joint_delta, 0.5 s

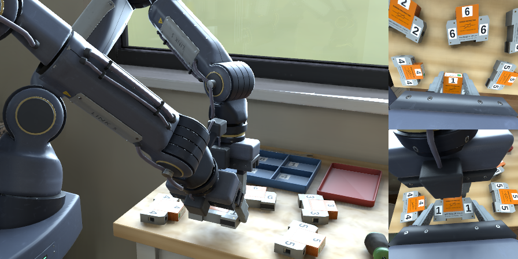R joints -50 61 -15 85 56 33 86, 417 263 49, -1 64 -77, 100 1 -1, 89. L joints 47 28 43 109 137 -55 110, 417 299 49, 1 -7 -100, 100 0 1, 45. Torso joints 497. Camera 709 -427 458, -42 85 -33, 90 44 -1

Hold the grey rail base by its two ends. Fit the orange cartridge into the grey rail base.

R499498498499498503504490 L501498501501503499498513
